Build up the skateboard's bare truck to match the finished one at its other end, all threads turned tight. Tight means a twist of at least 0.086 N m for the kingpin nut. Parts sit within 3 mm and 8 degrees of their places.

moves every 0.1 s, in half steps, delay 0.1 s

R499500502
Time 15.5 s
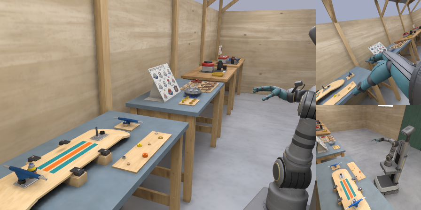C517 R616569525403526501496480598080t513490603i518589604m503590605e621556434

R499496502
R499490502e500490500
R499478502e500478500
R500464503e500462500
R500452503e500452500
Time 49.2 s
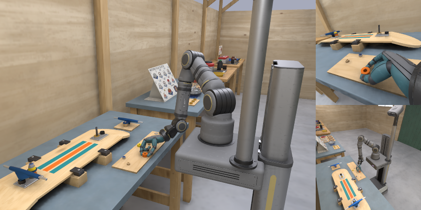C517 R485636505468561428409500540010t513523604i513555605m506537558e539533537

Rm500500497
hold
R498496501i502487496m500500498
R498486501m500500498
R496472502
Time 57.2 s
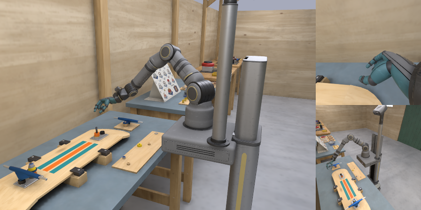C517 R417607574454561436419500559018t513518604i513561605m506537562e514528565

hold
hold
hold
hold
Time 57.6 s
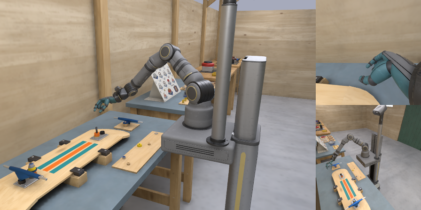C517 R417607574454561436419500559018t513518604i513561605m506537562e514528566

Rt500498501i500503501m499500503
Rt499490502i502512502m499502516
Rt500481501i504521500m498516533
Rt500476498i503523498m499543539
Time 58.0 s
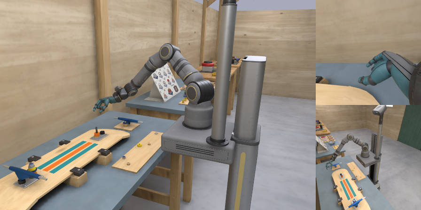C517 R417607574454561436419500559027t512512606i514568607m505536571e514528566

Rt500480497i505517497m501546528
Ri504509498m502537511
Rm502520501
hold
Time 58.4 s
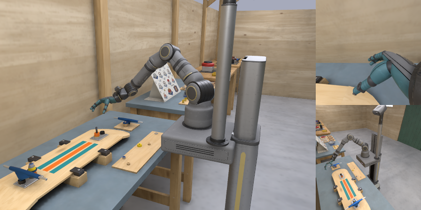C517 R417607574454561436419500559080t512490603i519588604m505584606e514528566

hold
R505498504504490500500t500504501i500496501m500496499
R510498510511478496500t500503501m500499500
R521498521520460496500t500509502i500493501m500495500
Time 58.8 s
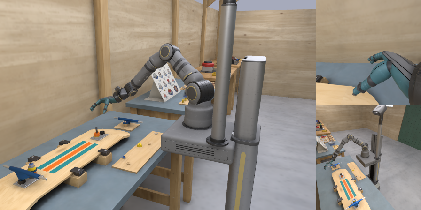C517 R417606574455562436418499557080t512491604i520587605m506587605e514528566

R529498528529444491500t500503501i500499500m500499500
R538500532534434491500t500501500m500498500
R541502532538430490500
R543502533539428497500
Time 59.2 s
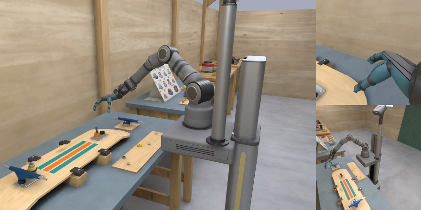C517 R422607578477574436404496529077t513495605i520584605m506585605e511530566

R543502533539428504500
R543504533537428509500
R546508534536428512500
R545512532535428517500
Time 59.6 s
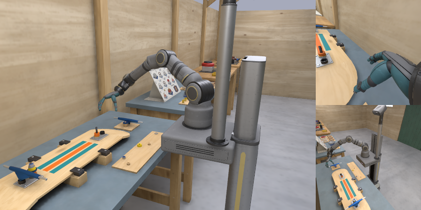C517 R430608584499586449401492488078t513494604i520585605m506585605e509535568

R547514531534428520500
R547516531533428523500
R550516532531428524500
R551520534530428525500
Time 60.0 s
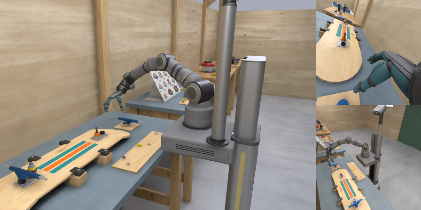C517 R438610590506595468415488448078t513494604i520585605m506585605e509540571

R554526536528428526500
R558542539525432525500
R560554542522440524500
R552554536515456519500
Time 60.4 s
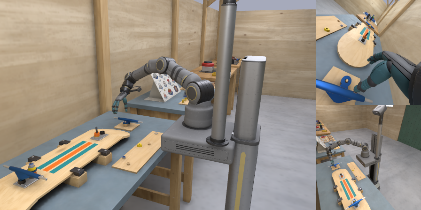C517 R446615596501599485444488418078t513494604i520585605m506585605e509544574

R538544527509472513500
R522526515
hold
R504502503500498500500
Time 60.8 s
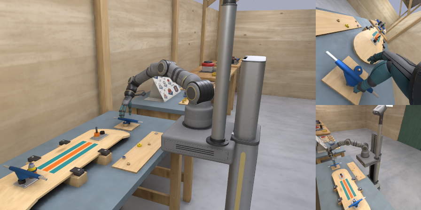C517 R452622601496599490459489410078t513494604i520585605m506585605e511549577

hold
hold
R500500500
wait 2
R501512497
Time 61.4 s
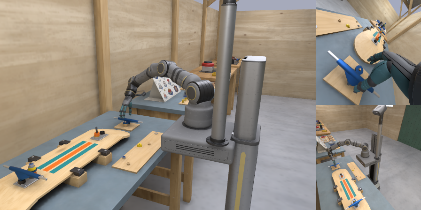C517 R452623601496599490459489409078t513494604i520585605m506585605e511549577

R502524492502498499500
R502540492
R502546492
R501544497
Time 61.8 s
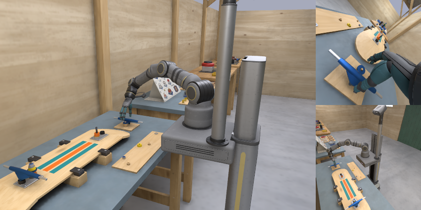C517 R453626600496599491460490409078t513494604i520585605m506585605e511550577

R501534497
R500522500
hold
hold
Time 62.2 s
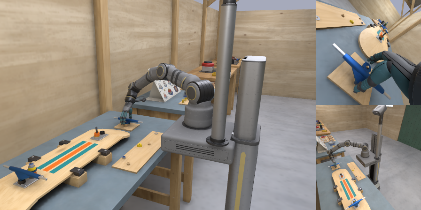C517 R453632600496599491460490409078t513494604i520585605m506585605e510553578

hold
hold
Rt500506500i500495500m500495500
hold
Ri500495500
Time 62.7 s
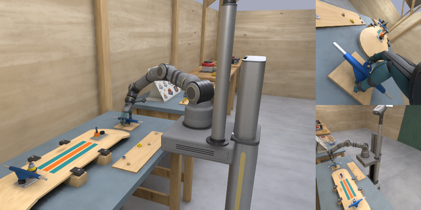C517 R453632600496600491460490409072t513497605i519582605m506583605e510554578

Rt500505500i501495500m500495500
Rt500505500i501495500m500495500
Rt500506500i500495500m500495500
Rt500501500i499500500m500495500
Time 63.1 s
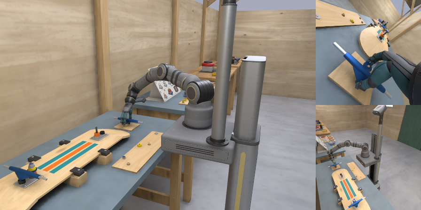C517 R453632600496600491460490409062t513502604i520576605m505577605e510554578

Rt500503500i500499500m500499500
Rt500508500i500496500m500498499
Rt500513500i500494500m500496499
Rt500514500i499493500m500494499
Rt501515500i499492500m500493500
hold
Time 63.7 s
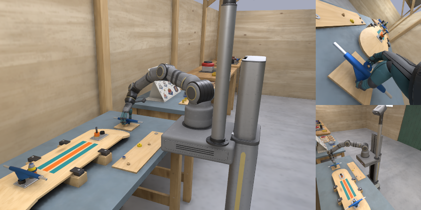C517 R453632600496600491460490409060t512503604i520576605m505576605e510554578

Rm500493500
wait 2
R500486500
R499472498
R498446496
R497422490
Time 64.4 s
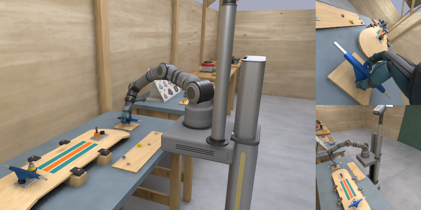C517 R453630600496600491460490409059t513503604i520575605m505576605e510553578

R493398479
R486386462e507418467
R476398436e504416457
R466422414e498422451
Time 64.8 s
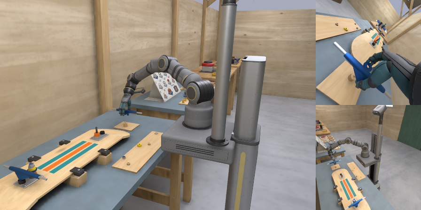C517 R451615596496600491460490409059t513503604i520575605m505575605e512543575

R459448392e497432449
R455466381e493444449
R453478373e491454450
R451482369e488460449
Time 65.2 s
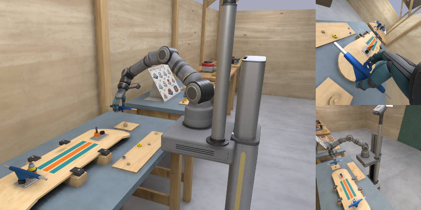C517 R445606579496600491460490409059t513503604i520575605m505575605e511531567

R449484370
R450484372
R450484372
R453486373
